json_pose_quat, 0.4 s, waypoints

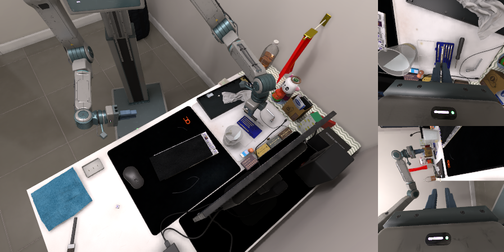R 433 10 885, -9 96 -28, 0 -28 -96, 20. L 538 566 880, 8 4 -100, -48 88 0, 4. Camera 952 102 1720, -43 16 -89, 23 97 6
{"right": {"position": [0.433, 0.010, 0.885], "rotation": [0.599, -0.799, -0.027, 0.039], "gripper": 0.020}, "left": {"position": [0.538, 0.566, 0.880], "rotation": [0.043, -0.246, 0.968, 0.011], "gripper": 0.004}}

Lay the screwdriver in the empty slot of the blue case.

{"right": {"rotation": [0.601, -0.798, -0.027, 0.039], "gripper": 0.019}, "left": {"position": [0.539, 0.565, 0.843]}}
